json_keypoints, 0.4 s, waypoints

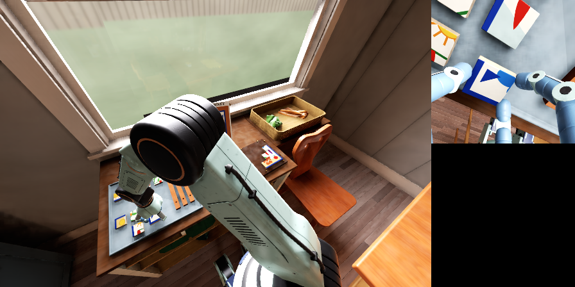R 353 294 50, -1 0 -100, 3 -100 0, 45, tips 0 -46 147, 20 12 147, -20 12 146. Base. Camera 45 172 717, 61 -33 -72, -48 -88 0
{"arm": {"points": [353.5, 293.9, 170.1, 351.9, 326.3, 50.1, 353.9, 261.2, 50.1], "thumb": [0.0, -45.9, 146.7], "index": [19.6, 12.1, 147.0], "middle": [-19.6, 11.7, 146.4]}, "base": [0.0, 0.0, 0.000]}

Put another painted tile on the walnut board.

{"arm": {"points": [372.9, 203.8, 180.1, 361.8, 226.5, 60.1, 383.0, 180.7, 60.1], "thumb": [0.0, -42.5, 146.0], "index": [19.6, 11.1, 146.2], "middle": [-19.2, 8.5, 145.6]}, "base": [0.1, 0.0, 0.000]}
